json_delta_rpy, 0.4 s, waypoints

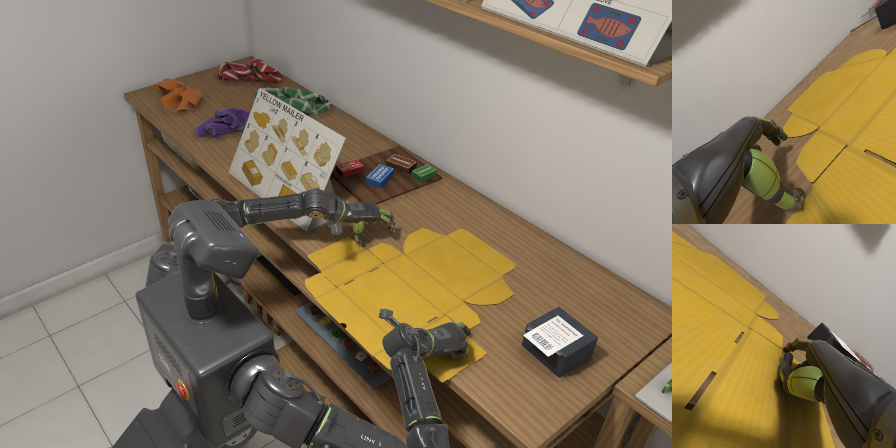R 529 -229 824, 35 -5 -94, 93 -12 35, 0, tips 32 78 94, 29 111 120, 5 40 64, -10 37 59, -22 38 55. L 642 179 872, 37 -14 -92, -85 34 -40, 75, tips 15 0 123, 23 -91 125, 6 -90 125, -10 -40 66, -21 -39 59. Base. Camera -325 -884 2022, 48 63 -61, 79 -61 0

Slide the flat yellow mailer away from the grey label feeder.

{"right": {"position": {"x": -29.1, "y": 18.1, "z": -2.8}, "rotation": {"roll": -0.2, "pitch": 0.4, "yaw": 0.0}, "thumb": {"thumb_x": 1.1, "thumb_y": -2.6, "thumb_z": 3.1}, "index": {"index_x": -1.0, "index_y": -3.0, "index_z": 2.0}, "middle": {"middle_x": 0.0, "middle_y": -0.1, "middle_z": 0.6}, "ring": {"ring_x": -0.1, "ring_y": 0.1, "ring_z": -0.2}, "little": {"little_x": 0.4, "little_y": -0.4, "little_z": 0.2}}, "left": {"position": {"x": -43.7, "y": 19.3, "z": -4.3}, "rotation": {"roll": 0.0, "pitch": 0.2, "yaw": 0.0}, "grip": 0.86, "thumb": {"thumb_x": 0.0, "thumb_y": 5.3, "thumb_z": -0.9}, "index": {"index_x": 0.0, "index_y": -3.0, "index_z": 0.0}, "middle": {"middle_x": 0.0, "middle_y": -3.0, "middle_z": 0.0}, "ring": {"ring_x": -0.1, "ring_y": -0.1, "ring_z": -0.8}, "little": {"little_x": 0.0, "little_y": -0.2, "little_z": -0.6}}, "base": {"forward": 0.1, "left": -0.2, "turn_left": 0.0}}
